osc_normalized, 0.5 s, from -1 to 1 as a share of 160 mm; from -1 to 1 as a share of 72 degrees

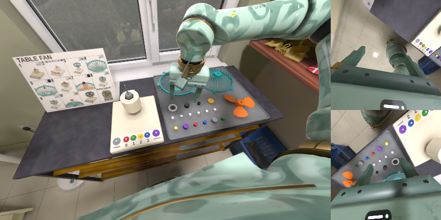R 386 -174 247, 0 0 -100, 47 88 0, 75. L 308 416 388, 0 -1 -100, 28 -96 1, 110. Base. Head -18 55. Camera 145 -23 554, 55 -18 -82, -32 -95 0

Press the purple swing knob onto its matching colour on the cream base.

[-0.100, -0.204, -0.325, 0.003, 0.000, -0.143, -0.36, -0.011, 0.005, -0.002, 0.003, 0.000, 0.000, -1.00, 0.000, 0.000, 0.000, 0.000, 0.000]
